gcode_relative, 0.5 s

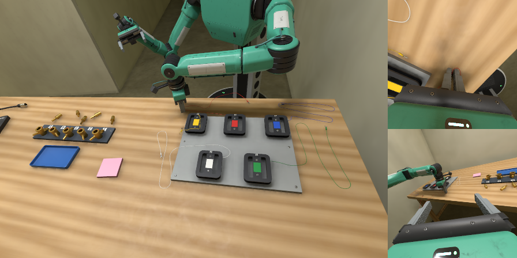R 574 -229 185, 39 91 -16, 90 -41 -14, 110. L 638 170 12, -1 1 -100, -56 -83 0, 7. Camera 1005 724 586, -40 -55 -74, -71 70 -13

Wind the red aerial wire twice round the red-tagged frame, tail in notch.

T1 G91 G1 X0.0 Y0.4 Z0.1
T2 G91 G1 X16.5 Y-30.1 Z0.1 A0.0 B0.0 C0.0 S8.3
